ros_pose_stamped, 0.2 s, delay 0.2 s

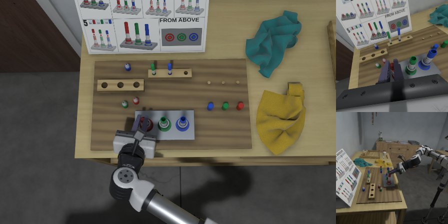R 751 -93 139, 81 -15 -56, -18 -98 0, 10. Base. Camera 573 -183 1001, 23 1 -97, -3 -100 -2
pose: {position: {x: 0.7510, y: -0.0929, z: 0.1387}, orientation: {x: 0.880, y: -0.079, z: 0.467, w: 0.043}}
gripper: {position: 0.0103}
base: {forward: 0.0000, left: 0.0000, turn_left: 0.000}

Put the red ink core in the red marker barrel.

pose: {position: {x: 0.7510, y: -0.0929, z: 0.1386}, orientation: {x: 0.880, y: -0.080, z: 0.467, w: 0.043}}
gripper: {position: 0.0383}
base: {forward: 0.0003, left: 0.0000, turn_left: 0.000}
